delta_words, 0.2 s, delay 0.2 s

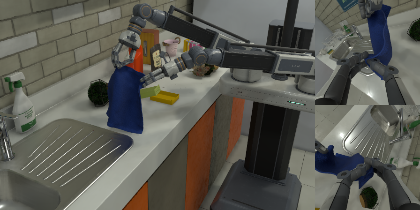R -159 467 1282, -39 81 -44, -88 -47 -8, 0, tips 0 0 143, 12 0 146, -12 12 147. L -53 529 1252, -89 40 -20, 2 47 88, 0, tips 0 5 146, 12 -6 147, -12 -5 147. Camera 766, 0 45 89, 100 0 0

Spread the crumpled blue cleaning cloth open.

R left 48 down 21 near 13 tipnear 6 cw 20 tipleft 3t500523484i500480488m500477488 L left 6 up 33 near 46 tipnear 14 ccw 3 tipright 2t500469480i500525486m500524486
